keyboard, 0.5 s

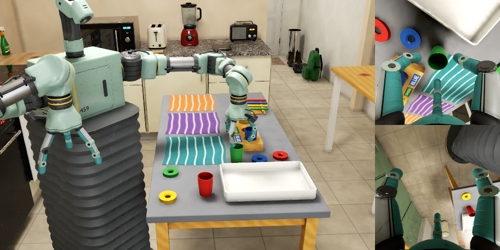R -334 487 900, 0 100 0, 67 0 74, 142, tips 0 -82 147, 71 41 147, -71 41 147. L 172 638 1288, 0 100 0, -49 0 -87, 73, tips 0 44 146, 39 -23 147, -39 -23 146. Base. Camera 739, -1 41 91, 100 3 0

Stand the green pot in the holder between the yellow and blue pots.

L> a2 f32 w1 x17 thumb 0 -6 0 index -7 4 -1 middle 6 4 -1
